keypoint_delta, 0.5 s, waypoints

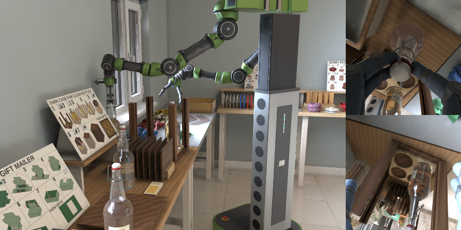R -19 357 2187, -28 87 -42, 95 31 2, 126, tips 0 -75 145, 12 74 146, -12 74 146. L -372 325 1898, 2 100 -7, -20 8 98, 16, tips 0 16 144, 12 -16 147, -12 -18 147. Base. Camera 1414, 0 21 98, 100 1 0

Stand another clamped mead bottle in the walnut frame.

R502500500499499500499499500t500500500i500500500m500500500 L502493499503499486497501515t500474486i500524488m500523489 B500500500
